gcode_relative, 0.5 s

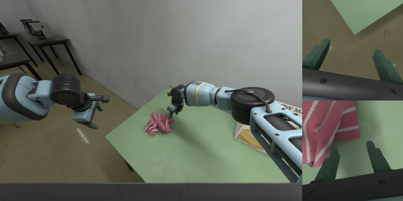R 577 -162 879, 1 0 -100, 62 -79 1, 51. L 409 252 1061, 26 1 -97, -97 0 -26, 80. Base. Head 0 42. Camera 111 0 1439, 74 0 -67, 0 -100 0

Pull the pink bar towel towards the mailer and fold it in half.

T1 G91 G1 X9.0 Y0.1 Z-54.9 A0.0 B0.0 C-1.0 S37.5
